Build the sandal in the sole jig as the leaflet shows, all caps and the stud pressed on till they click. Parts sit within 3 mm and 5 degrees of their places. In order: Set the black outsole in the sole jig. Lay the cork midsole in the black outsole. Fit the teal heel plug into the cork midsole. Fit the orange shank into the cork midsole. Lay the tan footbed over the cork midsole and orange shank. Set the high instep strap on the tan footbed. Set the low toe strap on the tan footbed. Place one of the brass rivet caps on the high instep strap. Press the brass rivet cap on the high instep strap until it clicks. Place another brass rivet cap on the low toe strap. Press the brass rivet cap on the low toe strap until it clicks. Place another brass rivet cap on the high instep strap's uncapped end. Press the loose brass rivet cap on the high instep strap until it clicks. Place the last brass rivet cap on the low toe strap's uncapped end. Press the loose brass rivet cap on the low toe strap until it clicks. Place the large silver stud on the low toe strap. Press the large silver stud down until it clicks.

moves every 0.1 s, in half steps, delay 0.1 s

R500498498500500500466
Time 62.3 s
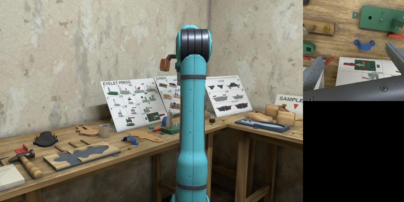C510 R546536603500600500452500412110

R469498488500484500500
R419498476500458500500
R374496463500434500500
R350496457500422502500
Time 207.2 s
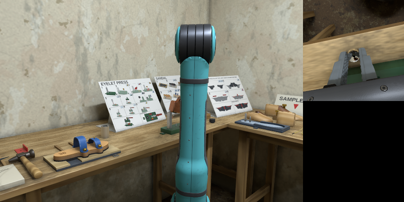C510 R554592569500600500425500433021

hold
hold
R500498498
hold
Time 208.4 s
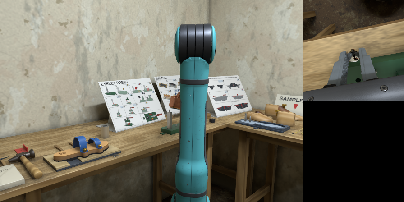C510 R554588568500600500425500433021

hold
R488476490
R467438476
R434420456
R403436434
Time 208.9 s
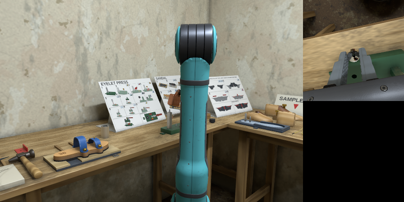C510 R551582566500600500425500433021

R382468422
R372486416
R370492414
R368492415
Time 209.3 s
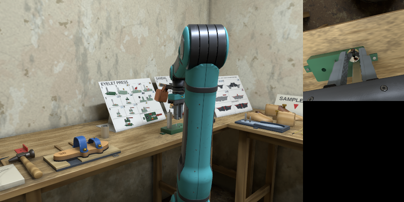C510 R531576554501600500425501433021

R370494414
R370494416
R375494418
R377494419
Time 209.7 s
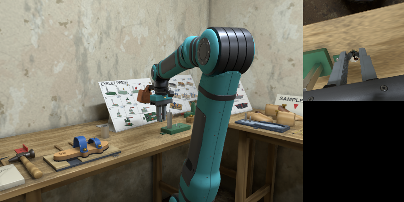C510 R506575537501600501425501433021

R380494423
R380494423
R380494423
R380494423
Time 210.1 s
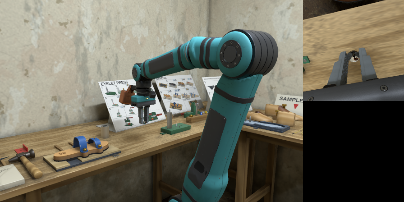C510 R488574525501600501425501433021

R380494423
R378494421
R373494420
R370492416
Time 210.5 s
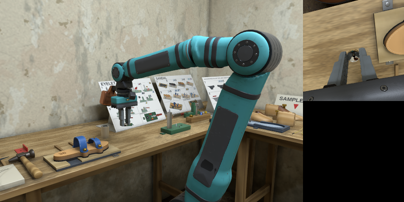C510 R467573512501600501425501433021

R369494417
R382494424498502500500
R404496438498504500500
R439496460
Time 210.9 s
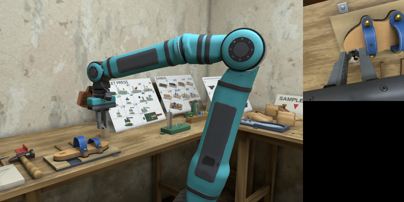C510 R445572498501600501425501434021

R469498478
R490498492
hold
hold
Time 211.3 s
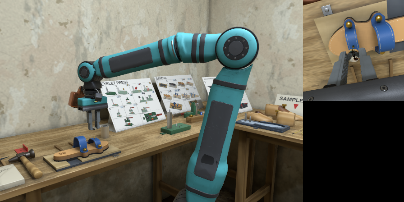C510 R439572494500600500424500435021

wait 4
R502500502
hold
hold
hold
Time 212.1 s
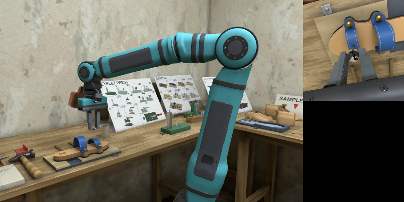C510 R439572494500600500424500435021

R502510500
R502524500
R502534500
R502534498
R502526498
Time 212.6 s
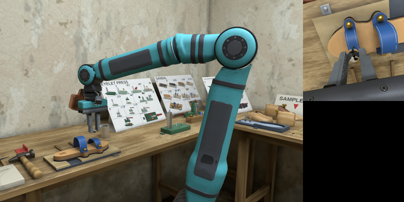C510 R439575494500600500424500435021

R502520500
R502516500
R502514500
R502510500
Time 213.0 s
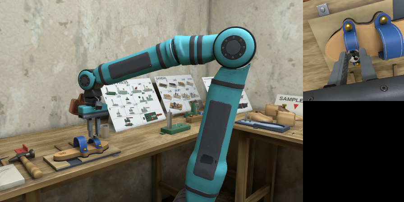C510 R439580494500600500424500435021

R502506500
hold
hold
R502502500500500500510
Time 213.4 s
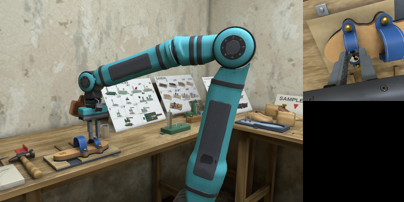C510 R439581494500600500424500435021

R502502500500500500508
hold
hold
R502490498
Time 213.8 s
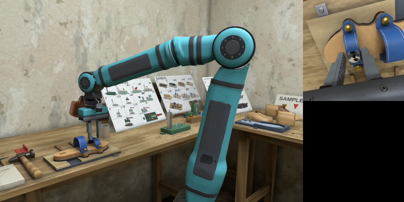C510 R439582494500600500424500435029

R502474498
R502468500
hold
R502492500500500500471
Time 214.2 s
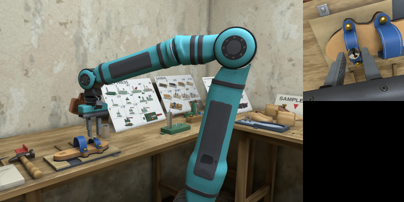C510 R440578494500600500424500435029

R500504500
R500512498
R502520500
R502526500
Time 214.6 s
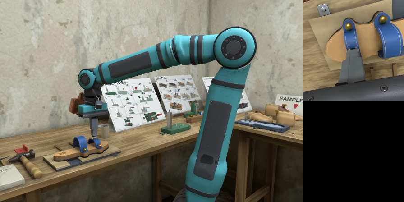C510 R439579494500600500424500435000

R502530500
R502534500
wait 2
R502514500
R502492500
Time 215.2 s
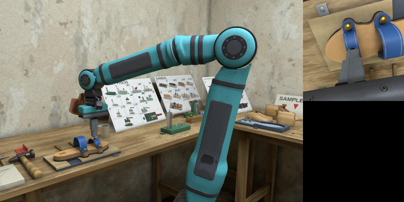C510 R439579494499600500424500435000

R505460497
R509426492500500500540
R517390482500500500540
R521376475500500500540
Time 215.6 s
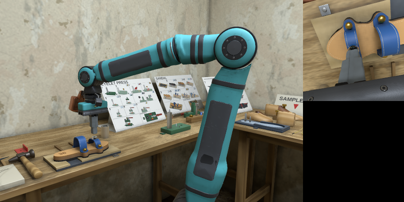C510 R440574494500600500424500435000

R521386475500500500540
R518410480500500500530
R510446488
R505474495
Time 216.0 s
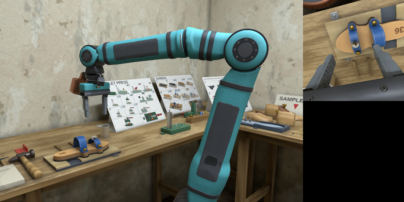C510 R443554490500600500424500435070

R502490498
hold
hold
hold
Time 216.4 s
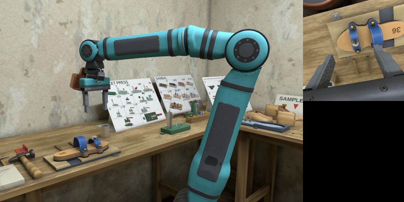C510 R443552490500600500424500435070

hold
hold
hold
hold
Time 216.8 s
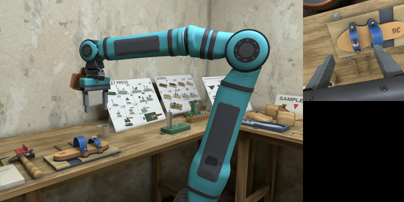C510 R443552489500600500424500435070

hold
hold
hold
hold
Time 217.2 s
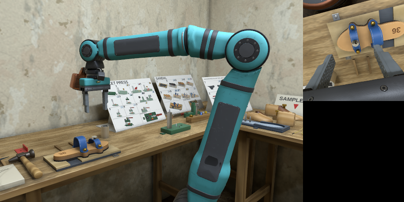C510 R443552489500600500424500435070

done
